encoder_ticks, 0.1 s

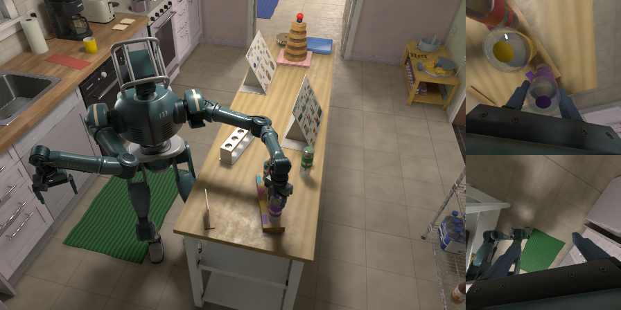R joints 85 -24 63 116 83 114 78, 349 -395 253, 0 -1 -100, 17 -99 1, 110. L joints 82 56 -72 66 -99 98 -52, 535 450 158, 0 0 -100, 87 49 0, 55. Torso joints 373. Base. Camera 1414 14 1297, -71 20 -67, 27 96 0
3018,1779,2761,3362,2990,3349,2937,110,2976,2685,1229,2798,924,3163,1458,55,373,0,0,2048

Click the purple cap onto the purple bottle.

3019,1780,2761,3362,2989,3349,2936,110,2984,2685,1231,2799,924,3171,1458,45,373,0,0,2048
